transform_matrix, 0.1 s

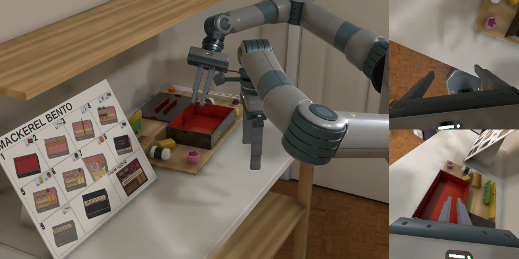R 624 -300 100, 29 60 -74, 95 -25 17, 16. L 516 83 125, 0 0 -100, 0 -100 0, 128. Base. Camera 755 1481 880, -6 -90 -44, -100 7 0
right matrix: 0.086 0.952 0.293 0.624 0.757 -0.254 0.601 -0.300 0.647 0.170 -0.743 0.100; gripper: 0.016
left matrix: 1.000 0.000 0.000 0.516 0.000 -1.000 0.002 0.083 0.000 -0.002 -1.000 0.125; gripper: 0.128
base: 0.000 0.000 0.000

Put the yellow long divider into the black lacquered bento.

right matrix: 0.178 0.937 0.301 0.691 0.725 -0.332 0.604 -0.300 0.666 0.111 -0.738 0.094
left matrix: 1.000 0.000 -0.001 0.516 0.000 -1.000 0.001 0.083 -0.001 -0.001 -1.000 0.124
